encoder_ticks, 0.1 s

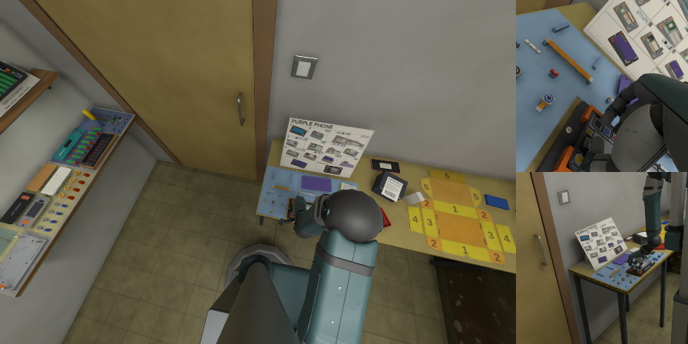R joints -85 63 121 -44 -1, 86 459 27, 2 6 -100, 7 100 6, 9, tips 18 30 107, 18 63 108, 7 44 71. Torso joints 802. Base. Head 100 66. Camera -71 232 908, -7 40 -91, 98 18 0
1081,2763,3422,1549,2034,9,18,30,107,18,63,108,7,44,71,802,0,0,2048,3190,2798

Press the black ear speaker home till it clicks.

1084,2765,3416,1546,2030,8,18,29,107,17,64,108,7,44,73,802,0,0,2048,3188,2798
